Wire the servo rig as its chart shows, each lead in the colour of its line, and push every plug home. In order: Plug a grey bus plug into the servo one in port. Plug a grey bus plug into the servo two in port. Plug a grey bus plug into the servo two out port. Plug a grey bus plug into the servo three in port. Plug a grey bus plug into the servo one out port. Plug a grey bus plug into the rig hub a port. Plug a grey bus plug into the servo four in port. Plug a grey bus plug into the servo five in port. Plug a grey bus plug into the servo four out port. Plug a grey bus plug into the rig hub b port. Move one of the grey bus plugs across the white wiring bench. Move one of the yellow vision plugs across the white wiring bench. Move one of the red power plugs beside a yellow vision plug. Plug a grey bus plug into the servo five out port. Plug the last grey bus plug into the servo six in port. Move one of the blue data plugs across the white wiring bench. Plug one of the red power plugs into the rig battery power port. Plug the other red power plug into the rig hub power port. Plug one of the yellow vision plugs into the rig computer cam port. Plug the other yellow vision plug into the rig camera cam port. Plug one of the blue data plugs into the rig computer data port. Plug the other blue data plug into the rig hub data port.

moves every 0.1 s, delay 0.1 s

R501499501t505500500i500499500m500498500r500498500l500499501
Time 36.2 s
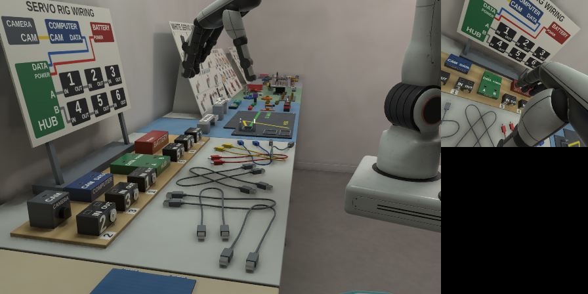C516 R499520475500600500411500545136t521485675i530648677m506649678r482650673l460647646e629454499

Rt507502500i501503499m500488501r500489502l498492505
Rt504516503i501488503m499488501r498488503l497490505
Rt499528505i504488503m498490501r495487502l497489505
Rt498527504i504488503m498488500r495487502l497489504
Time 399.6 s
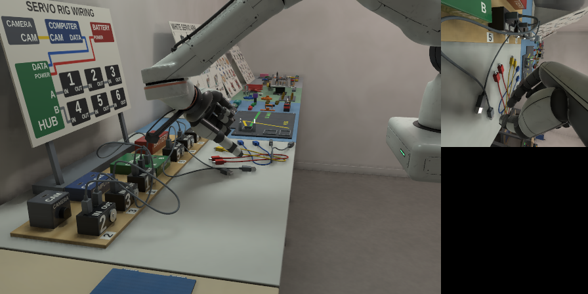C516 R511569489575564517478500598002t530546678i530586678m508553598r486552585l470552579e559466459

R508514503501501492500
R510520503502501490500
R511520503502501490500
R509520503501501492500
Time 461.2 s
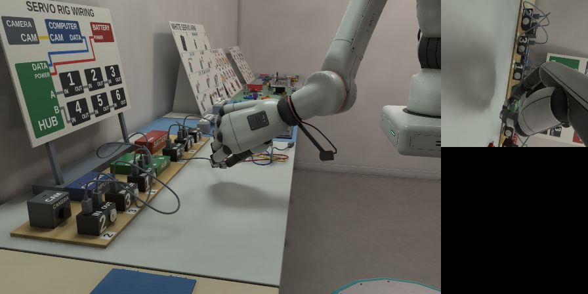C516 R500569473465561571411502455000t533556675i531588679m508553598r486552585l470552579e600442482

R463492541495503498500
R463495539495502499500
R463496538495502500500
R465496536496501500500
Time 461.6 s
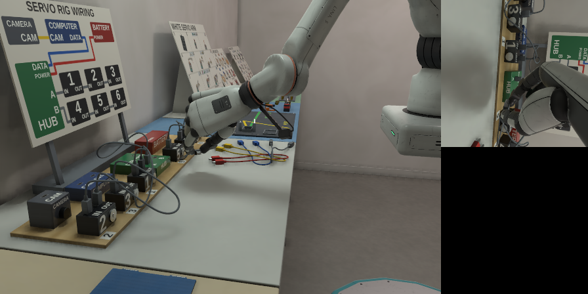C516 R483567490471567569409502459000t532556676i531589679m508553598r486552585l470552579e593443492

R472497529497500501500
R479500523497499501500
R489506512
R496511506
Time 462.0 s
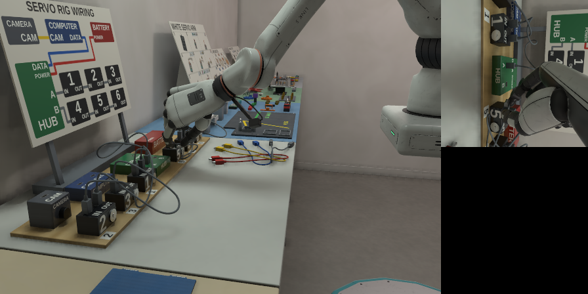C516 R472567500472570566408501460000t532556676i531589679m508553598r486552585l470552579e589445497

R500511501
R501506500500500501500
hold
hold
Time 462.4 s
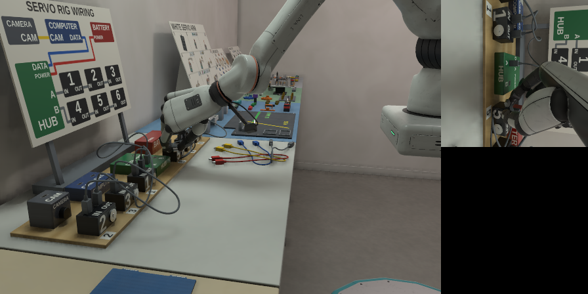C516 R471571502471570566408500460000t531556676i531589679m508553598r486552585l470552579e587447497

hold
Rt494502500i499494499
Rt495523491i499488497
Rt495524491
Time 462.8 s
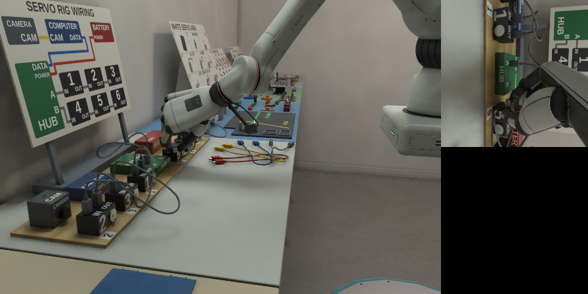C516 R471571502471570566408500460000t530556676i531588679m508553598r486552585l470552579e587447497

Rt499523490i500489496
R500499501t503519492i500486495
Rt506517493
Rt507515494
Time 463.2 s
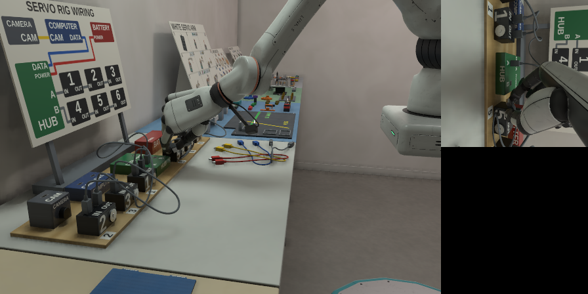C516 R471571502471570566408500460000t525562674i532592679m508553598r486552585l470552579e587447497

hold
hold
hold
R504499499
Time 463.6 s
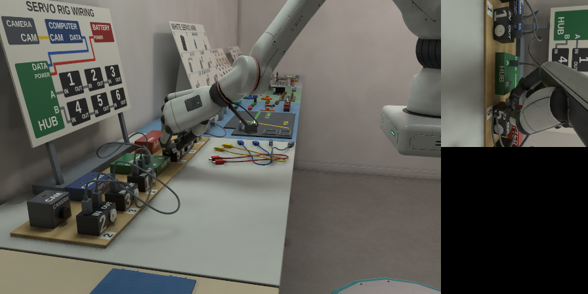C516 R471571502471570566408500460000t527561674i532592679m508553598r486552585l470552579e587447497

R507498497
R506498497497500499500
R504498499494500497500
R502500501492500497500
